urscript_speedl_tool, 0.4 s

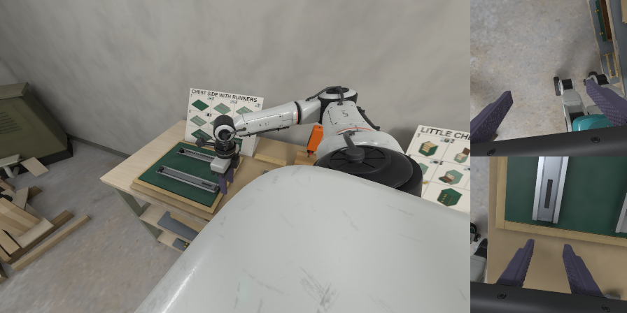R -31 494 392, 0 100 0, 38 0 92, 50. L -348 212 -149, 0 100 0, 53 0 85, 128. Base. Head -58 41. Camera 1358, 0 66 75, 100 0 0

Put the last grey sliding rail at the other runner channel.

speedl(in_tool([-0.172, 0.160, 0.002, -0.01, 0.00, 0.00]), a=5) # right
rq_move(150) # right
speedl(in_tool([0.000, 0.000, 0.000, 0.00, 0.00, 0.00]), a=5) # left
rq_move(0) # left
set_base([0.000, 0.000, 0.000])
set_head([0.00, 0.00])
